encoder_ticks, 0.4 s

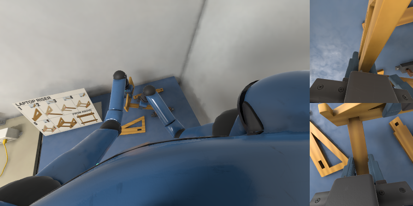R joints -18 4 105 14 -96 -43, 470 -32 111, 15 30 -94, 90 -43 0, 31. L joints -19 30 71 3 -102 -6, 579 31 115, -3 -5 -100, -43 -90 6, 16. Torso joints 724. Base. Camera 91 -20 851, 44 -14 -89, -31 -95 0
1842,2097,3247,2207,961,1553,31,1832,2392,2853,2085,893,1980,16,724,0,0,2048

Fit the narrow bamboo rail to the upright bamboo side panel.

1836,2101,3236,2211,975,1559,0,1832,2392,2854,2085,892,1981,0,725,0,0,2048
